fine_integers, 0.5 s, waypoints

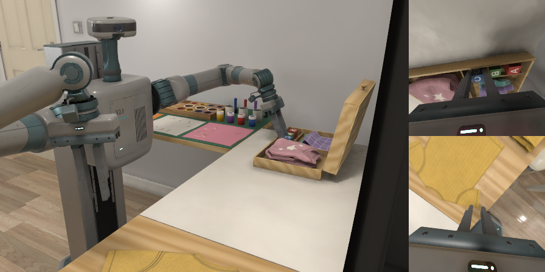R 434 -444 183, 9 0 -100, -86 -50 -8, 24. L 527 475 42, 41 0 -91, -1 100 0, 33. Base. Camera 980 -897 549, -49 80 -33, 85 52 -1
43355,-44362,18278,-26819,15420,-1149,2395,52652,47511,4160,-123,27193,-26,3274,0,0,0

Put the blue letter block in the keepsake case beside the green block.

43338,-44373,18279,-26812,15418,-1144,2395,52695,47462,3780,-127,27189,-31,4774,-2,-2,0
